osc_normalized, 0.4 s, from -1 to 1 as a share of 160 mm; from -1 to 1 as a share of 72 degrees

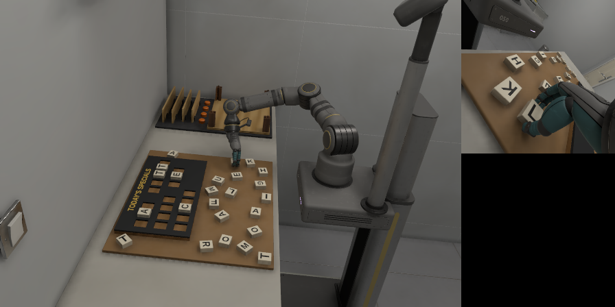R 425 -133 33, 0 0 -100, -21 98 0, 37, tips 13 14 105, 18 63 106, 3 63 106. Base. Camera 394 1312 939, 3 -86 -52, -100 -7 6

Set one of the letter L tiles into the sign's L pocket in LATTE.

[0.106, 0.092, 0.203, 0.000, -0.001, -0.083, 0.52, 0.013, 0.160, -0.054, -0.005, -0.107, -0.033, 0.006, -0.054, -0.020, 0.000, 0.000, 0.000]
